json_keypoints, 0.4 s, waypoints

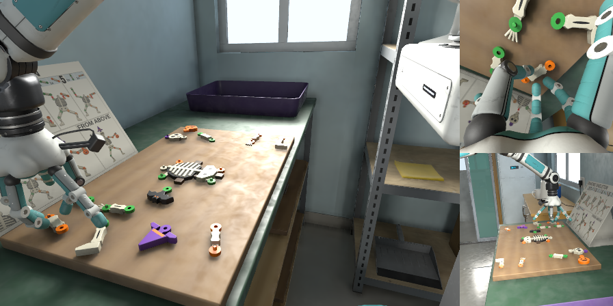R 706 256 50, 0 0 -100, 36 93 0, 25, tips 0 -20 146, 111 -36 130, 12 17 146, -12 17 146, -109 -35 133. Base. Camera 270 527 325, 33 -86 -39, -94 -35 -4
{"arm": {"points": [706.6, 256.5, 169.9, 698.0, 235.5, 50.0, 714.3, 277.4, 49.9], "thumb": [0.0, -19.8, 145.9], "index": [111.4, -36.2, 130.1], "middle": [12.3, 16.8, 146.0], "ring": [-12.1, 16.9, 146.2], "little": [-109.3, -35.2, 132.5]}, "base": [0.0, 0.0, 0.000]}

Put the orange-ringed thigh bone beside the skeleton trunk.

{"arm": {"points": [706.6, 256.9, 159.1, 698.8, 237.6, 39.1, 713.9, 276.4, 39.1], "thumb": [0.0, -16.9, 145.2], "index": [110.5, -35.5, 131.4], "middle": [11.2, 14.6, 145.1], "ring": [-10.9, 14.7, 145.3], "little": [-111.3, -36.2, 130.5]}, "base": [0.1, 0.0, 0.000]}
